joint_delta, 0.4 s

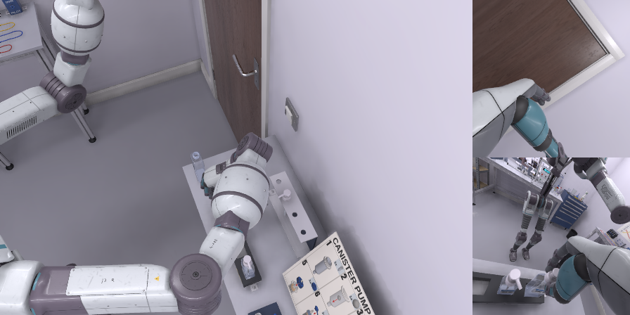R joints 94 45 -97 79 124 -89 -108, 652 -250 155, 0 -1 -100, -75 67 -1, 18, tips 20 39 152, 33 77 154, 8 76 153. L joints 76 13 -11 95 46 -66 86, 822 50 769, 30 -96 0, -96 -30 -2, 119, tips 21 14 152, 30 -130 154, 6 -130 154. Torso joints 556. Camera 312 -803 1458, 31 41 -86, 75 -66 -5

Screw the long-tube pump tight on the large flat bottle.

R498621493638465808914485t504524492i498487496m499490496 L498500500499501501499500t500500500
